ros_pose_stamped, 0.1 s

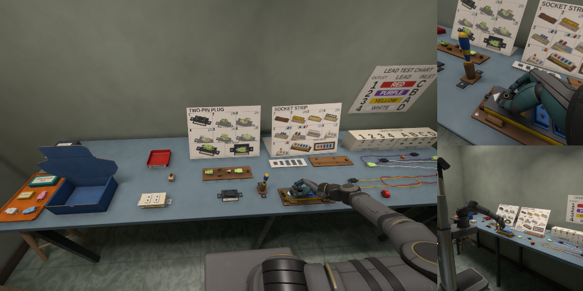R 407 -232 47, 2 57 -82, 100 -2 1, 8, tips 15 26 105, 14 54 105, 5 38 53. Base. Camera 21 152 724, 73 -5 -68, -7 -100 0
pose: {position: {x: 0.4071, y: -0.2317, z: 0.0475}, orientation: {x: -0.681, y: -0.670, z: -0.214, w: 0.205}}
gripper: {position: 0.0075}
thumb: {thumb_x: 0.0146, thumb_y: 0.0255, thumb_z: 0.1045}
index: {index_x: 0.0136, index_y: 0.0537, index_z: 0.1049}
middle: {middle_x: 0.0055, middle_y: 0.0376, middle_z: 0.0531}
base: {forward: 0.0000, left: 0.0000, turn_left: 0.000}

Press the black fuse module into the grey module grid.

pose: {position: {x: 0.4067, y: -0.2305, z: 0.0488}, orientation: {x: -0.682, y: -0.669, z: -0.212, w: 0.206}}
gripper: {position: 0.0000}
thumb: {thumb_x: 0.0154, thumb_y: 0.0507, thumb_z: 0.0950}
index: {index_x: 0.0171, index_y: 0.0311, index_z: 0.0956}
base: {forward: 0.0000, left: -0.0002, turn_left: 0.000}
